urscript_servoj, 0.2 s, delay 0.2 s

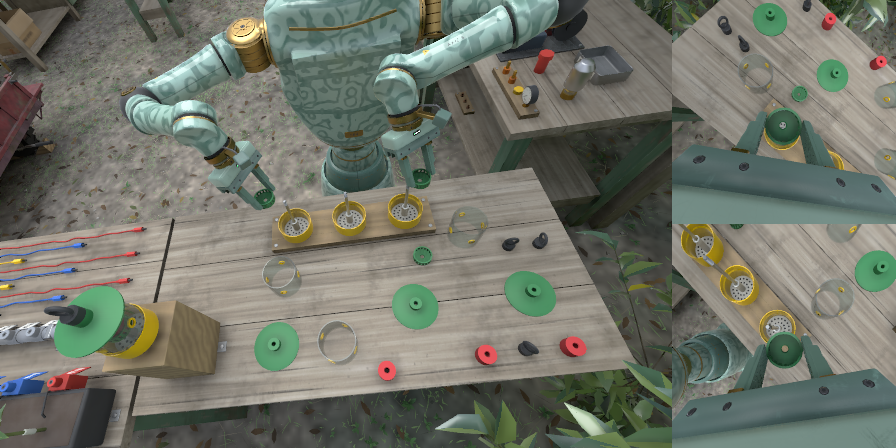R joints 89 65 -66 119 126 -99 -156, 467 -239 1018, 18 32 -93, 87 -50 0, 47. L joints 129 26 -111 121 115 -102 -28, 474 127 1022, 42 22 -88, 48 -88 1, 47. Torso joints 278. Base. Camera 905 -29 1581, -51 -7 -86, 8 99 -12
servoj([1.5551, 1.1288, -1.1591, 2.0745, 2.1927, -1.7355, -2.7196]) # right
rq_move(146) # right
servoj([2.2464, 0.4563, -1.9355, 2.1070, 2.0130, -1.7785, -0.4818]) # left
rq_move(145) # left
set_torso([0.278])
set_base([0.000, 0.000, 0.0000])

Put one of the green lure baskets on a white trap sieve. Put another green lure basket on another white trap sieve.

servoj([1.5847, 1.1350, -1.1960, 2.0769, 2.1893, -1.7133, -2.7276]) # right
rq_move(154) # right
servoj([2.2920, 0.4181, -1.8923, 2.2630, 2.0377, -1.7641, -0.4299]) # left
rq_move(153) # left
set_torso([0.277])
